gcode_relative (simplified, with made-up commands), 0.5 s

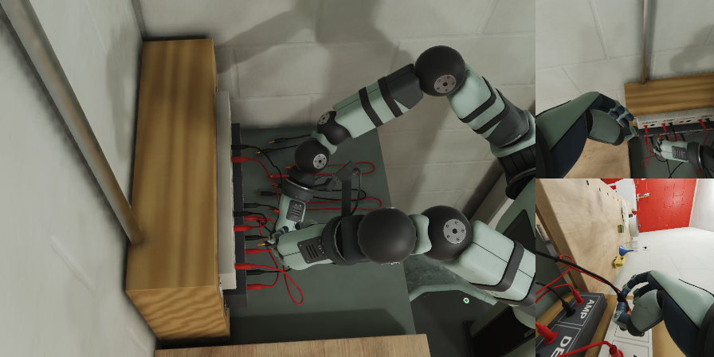R 608 -83 288, 54 14 -83, -1 99 16, 1, tips 13 29 90, 18 48 92, 6 38 53, -8 36 47. L 585 26 587, 4 -61 -79, -92 -33 20, 9, tips 13 -29 105, 18 -50 105, 3 -50 105, -10 -51 102. Base. Camera 639 380 1363, -2 -50 -87, -100 6 -1

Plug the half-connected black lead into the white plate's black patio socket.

T1 G91 G1 X37.2 Y9.2 Z-21.5 A0.3 B-0.4 C-0.2 S0.3
T1 M100 (thumb) -0.7 -7.2 4.5
T1 M100 (index) -1.7 5.7 5.1
T1 M100 (ring) 0.0 -0.1 -1.0
T2 G91 G1 X0.3 Y0.1 Z-0.1 A0.0 B0.0 C0.0 S8.9
